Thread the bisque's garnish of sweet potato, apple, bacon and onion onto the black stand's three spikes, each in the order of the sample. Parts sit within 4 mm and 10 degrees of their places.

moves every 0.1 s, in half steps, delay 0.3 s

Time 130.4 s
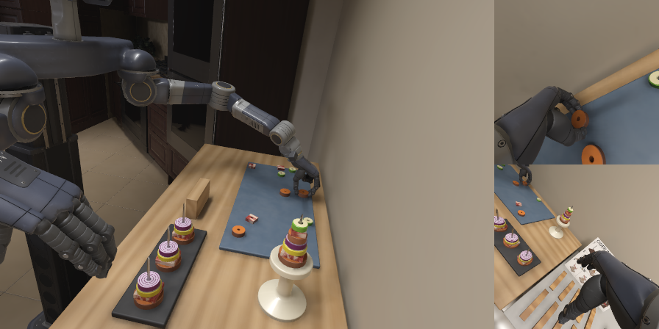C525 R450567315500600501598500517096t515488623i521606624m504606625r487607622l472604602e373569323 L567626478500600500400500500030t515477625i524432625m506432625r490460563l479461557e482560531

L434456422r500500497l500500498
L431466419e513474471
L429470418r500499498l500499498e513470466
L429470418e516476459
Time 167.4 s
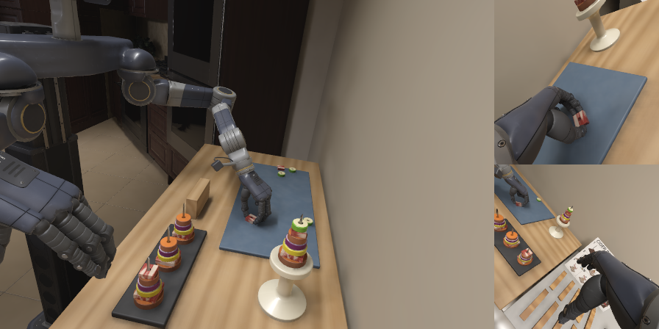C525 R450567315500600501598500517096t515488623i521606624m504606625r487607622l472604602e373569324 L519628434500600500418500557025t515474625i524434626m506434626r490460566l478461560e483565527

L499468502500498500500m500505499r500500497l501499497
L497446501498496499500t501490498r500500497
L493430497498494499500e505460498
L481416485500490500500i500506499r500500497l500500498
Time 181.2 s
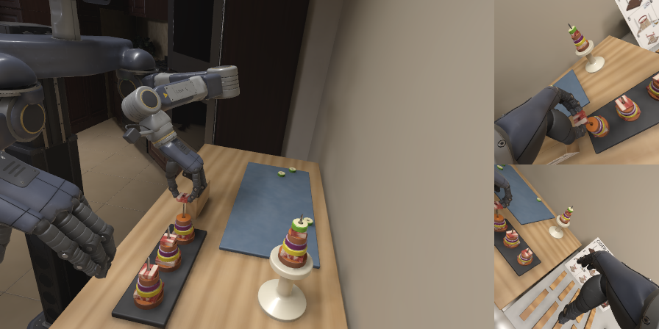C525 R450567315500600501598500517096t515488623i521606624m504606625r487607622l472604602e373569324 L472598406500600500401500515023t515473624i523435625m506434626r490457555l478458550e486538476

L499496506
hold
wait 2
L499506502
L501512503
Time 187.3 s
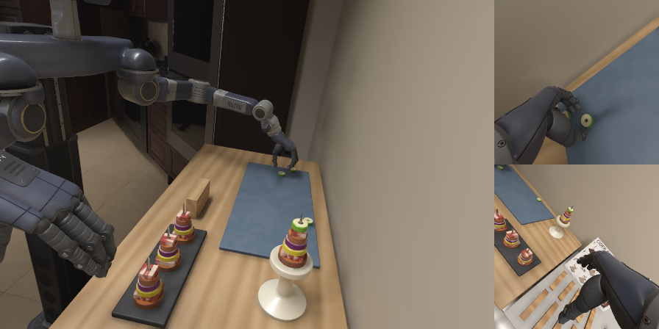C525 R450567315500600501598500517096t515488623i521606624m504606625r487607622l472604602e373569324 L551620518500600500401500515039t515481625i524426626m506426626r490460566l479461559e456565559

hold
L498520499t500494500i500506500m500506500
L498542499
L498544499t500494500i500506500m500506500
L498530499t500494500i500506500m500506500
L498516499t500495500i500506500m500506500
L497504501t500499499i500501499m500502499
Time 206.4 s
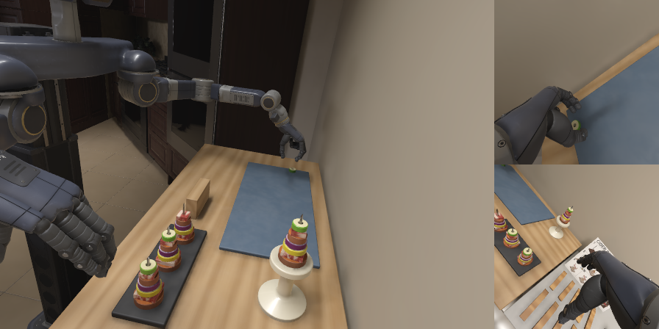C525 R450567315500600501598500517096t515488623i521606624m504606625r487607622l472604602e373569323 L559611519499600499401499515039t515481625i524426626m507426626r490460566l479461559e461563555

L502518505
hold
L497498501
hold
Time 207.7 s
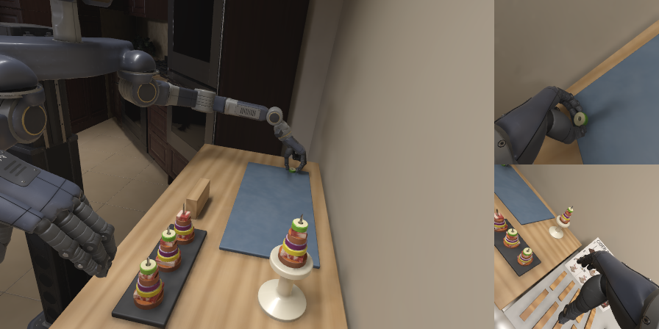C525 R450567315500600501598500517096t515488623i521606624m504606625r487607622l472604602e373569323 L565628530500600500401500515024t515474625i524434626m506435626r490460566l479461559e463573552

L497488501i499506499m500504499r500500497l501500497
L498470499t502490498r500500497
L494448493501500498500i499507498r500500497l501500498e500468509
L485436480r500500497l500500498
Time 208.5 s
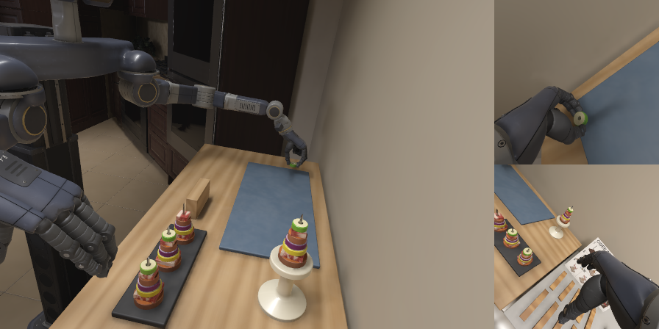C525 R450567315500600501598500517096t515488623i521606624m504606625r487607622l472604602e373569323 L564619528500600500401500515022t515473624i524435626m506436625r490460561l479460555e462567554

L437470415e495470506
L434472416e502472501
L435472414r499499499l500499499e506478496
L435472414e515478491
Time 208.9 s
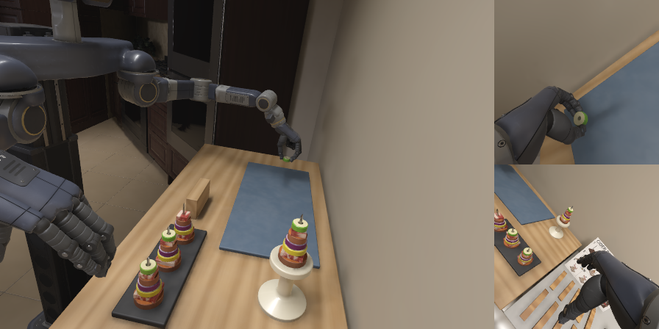C525 R450567315500600501598500517096t515488623i521606624m504606625r487607622l472604602e373569323 L552609512501600500401501515022t515473624i524435625m506436625r491460558l479460553e458562558

L435474414e523480484
L435480414r500499499e526480481
L436478412e534478473
L435480414e539480467
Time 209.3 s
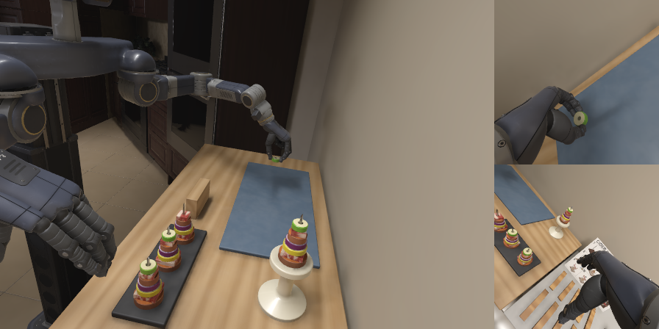C525 R450567315500600500598500517096t515488623i521606624m504606625r487607622l472604602e373569323 L538603494501600500401501515022t515473624i524435625m506436625r490458557l478459552e459556557

L435482414e545482459
L433486413e550478448
L433486413e552478442
L433488413e553478430
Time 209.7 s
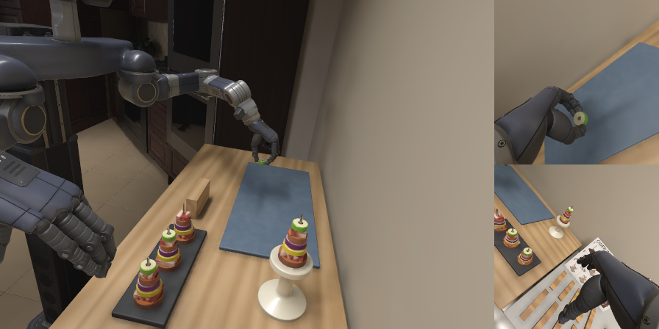C525 R450567315500600501598500517096t515488623i521606624m504606625r487607622l472604602e373569323 L524599475501600500401501515022t515473624i524435625m506436625r490458556l478459551e465551552

L433490413e553480421
L433492413499500502500e551484411
L433494413e547486400
L433496413e541490393
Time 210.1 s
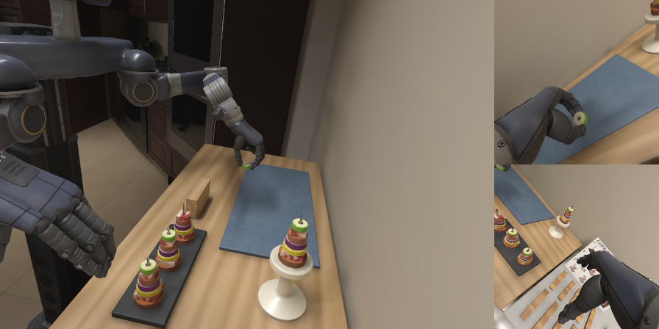C525 R450567315500600501598500517096t515488623i521606624m504606625r487607622l472604602e373570323 L508596454501600500401501515022t515473624i524435625m506436625r490458556l478459551e479546535

L435498414e533492388
L434500416e523492385
L433500415e514494381
L433500415e505500382
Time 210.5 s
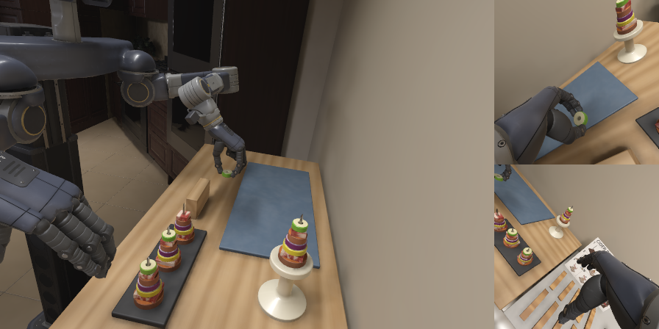C525 R450567315500600501598500517096t515488623i521606624m504606625r487607622l472604602e373569323 L493595434500600500401500515022t515473624i524435625m506436625r490458556l478459551e488543512

L438504422e494502390
L447508433e486490408
L462512452e483476435
L477514472e488486462
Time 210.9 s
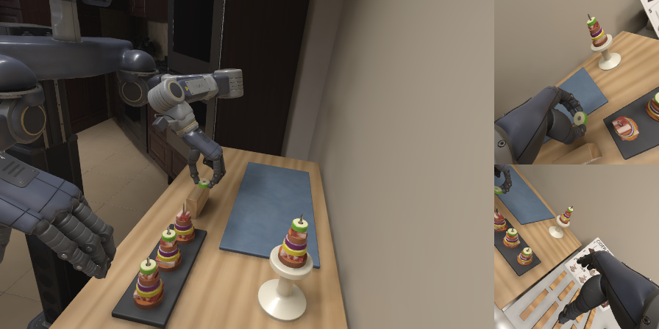C525 R450567315500600501598500517096t515488623i521606624m504606625r487607622l472604602e373569323 L481595418500600500401500515022t515473624i524435625m506436625r490458556l478459551e489542492

L489510491
hold
hold
hold
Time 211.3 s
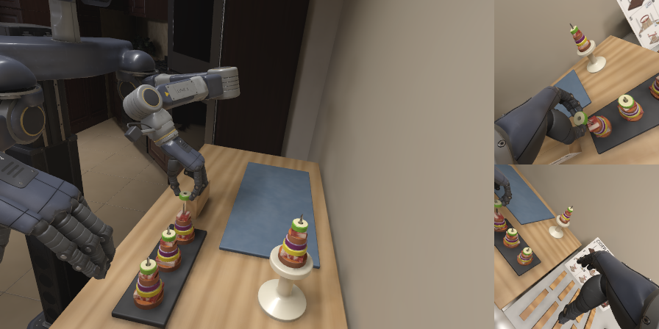C525 R450567315500600501598500517096t515488623i521606624m504606625r487607622l472604602e373569323 L472598406500600500401500515022t515473624i524435625m506436625r490458556l478459551e486539477

L498504504
L500512504
L500520504
L500524504
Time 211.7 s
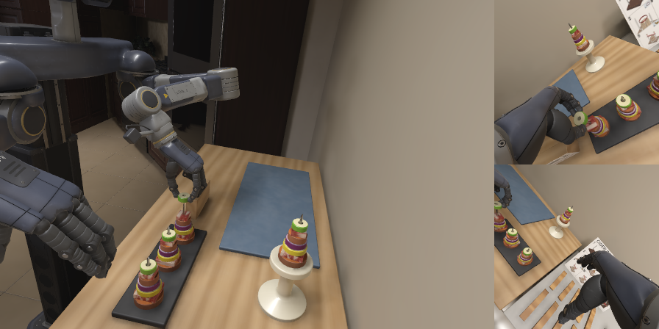C525 R450567315500600501598500517096t515488623i521606624m504606625r487607622l472604602e373569323 L472598406500600500401500515022t515473624i524435625m506436625r490458556l478459551e486539477

L498534504
L498540504
L499530502e502514496
L499516502e501504498
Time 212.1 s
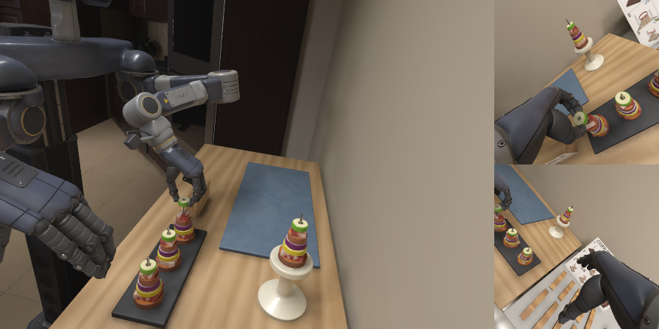C525 R450567315500600501598500517096t515488623i521606624m504606625r487607622l472604602e373569323 L472602406500600500401500515022t515473624i524435625m506436625r490458556l478459551e487542477

Le499500497
hold
hold
hold
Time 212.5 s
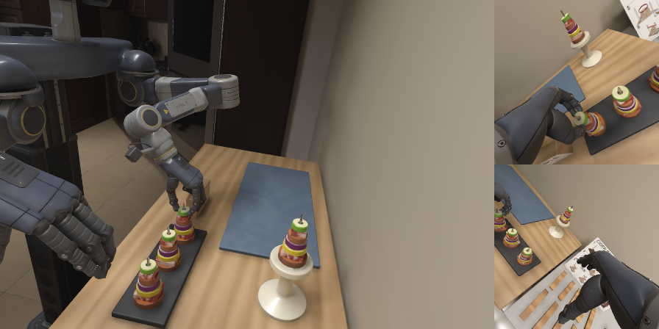C525 R450567315500600501598500517096t515488623i521606624m504606625r487607622l472604602e373569323 L472609406500600500401500515022t515473624i524435625m506436625r490458556l478459551e487545476

L499500502t501495499i499503499m500502499
Lt499500500i500501500m500501500
Lt500502500i500499500m500498500
L498498504t500503500i500497500m500497500
L498488504t500503500i500496500m500495500
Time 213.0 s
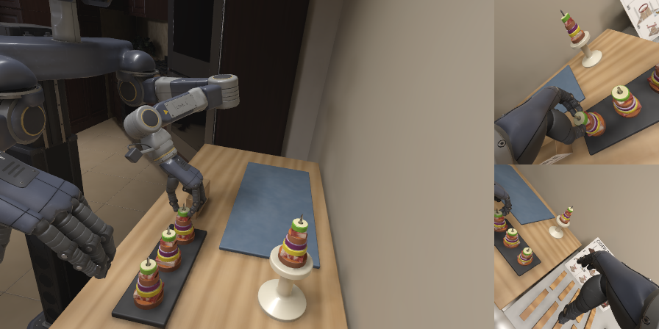C525 R450567315500600501598500517096t515488623i521606624m504606625r487607622l472604602e373569323 L472609406500600500401500515023t515473625i524434625m506436625r490458556l478459551e487545476

L498472504t500507500i500492500m500491500r500501502l500501502
L498454504t500514500i500485500m500484500r500503503l500501504
L500440504t500513500i500486500m500485500r500501506l500501503e496468509
L509426510r500501504l501501505e497460521
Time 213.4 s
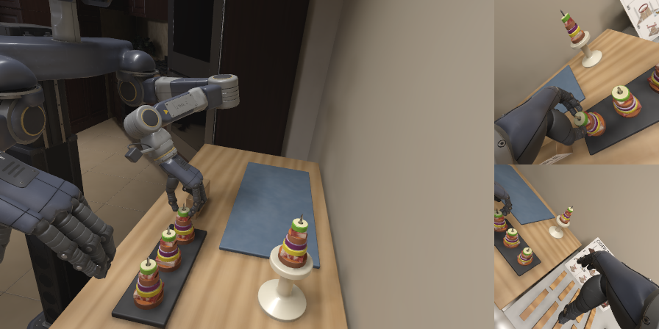C525 R450567315500600501598500517096t515488623i521606624m504606625r487607622l472604602e373569323 L472608406500600500401500515029t515476625i524432625m506433625r490458556l478459551e487544476

L521420522r500500503e499460537
L539434541m500499500r500500502l501501504e504472561
L555454559r500500502l500500502e505484581
L558472561r500500502e504492585
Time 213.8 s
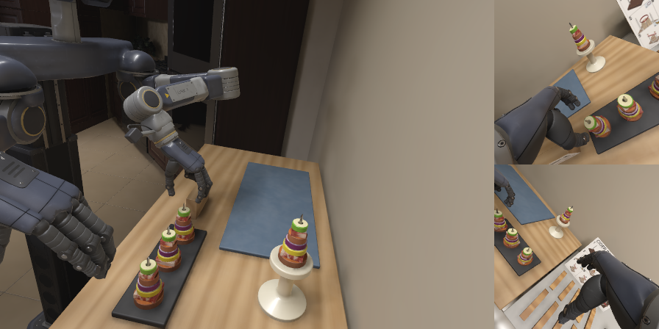C525 R450567315500600501598500517096t515488623i521606624m504606625r487607622l472604602e373569323 L473596407500600500401500515058t514489625i524417626m506416626r490460561l478460555e486538479

L553484554r500500502l500500501e501498572
L539492541r500500502
L525496528
L511498514
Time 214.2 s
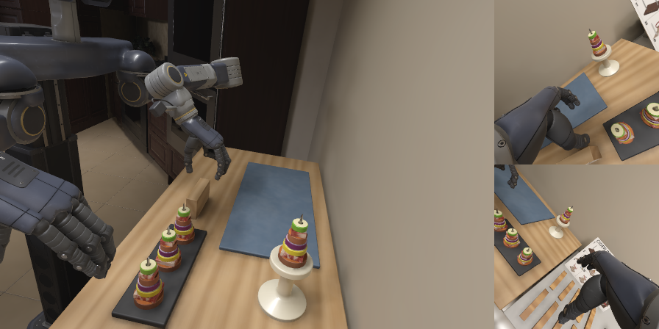C525 R450567315500600501598500517096t515488623i521606624m504606625r487607622l472604602e373569323 L484585417500600500401500515060t514491625i524416626m506415626r490460564l479461559e487534495

L504500506
hold
hold
L498498504
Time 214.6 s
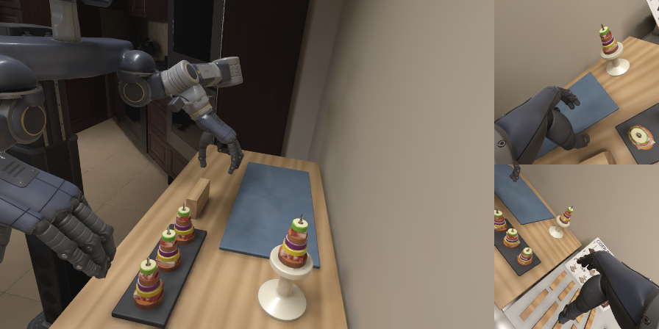C525 R450567315500600501598500517096t515488623i521606624m504606625r487607622l472604602e373569323 L490584424500600500401500515060t514491625i524416626m506415626r490460566l479461560e487534503

hold
hold
hold
hold
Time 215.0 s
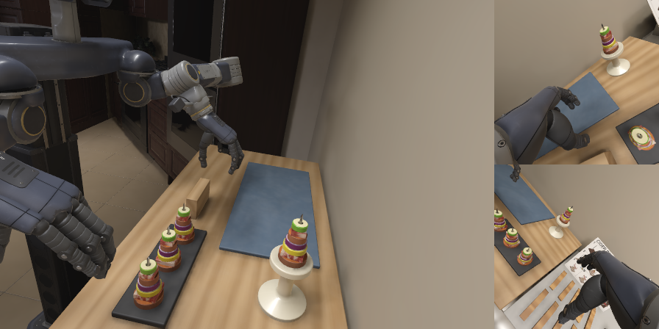C525 R450567315500600501598500517096t515488623i521606624m504606625r487607622l472604602e373569323 L490584424500600500401500515060t514491625i524416626m506415626r490460566l479461560e487534503

hold
hold
hold
hold
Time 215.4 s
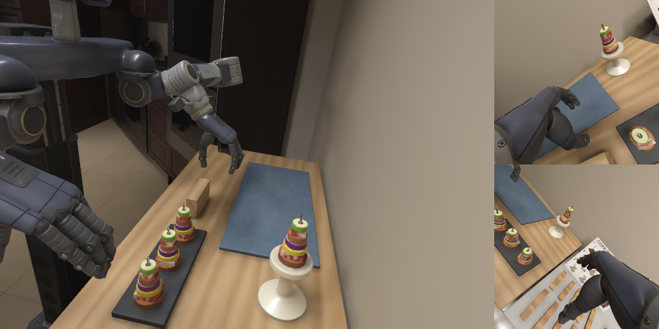C525 R450567315500600501598500517096t515488623i521606624m504606625r487607622l472604602e373569323 L490584424500600500401500515060t514491625i524416626m506415626r490460566l479461560e487534503

done
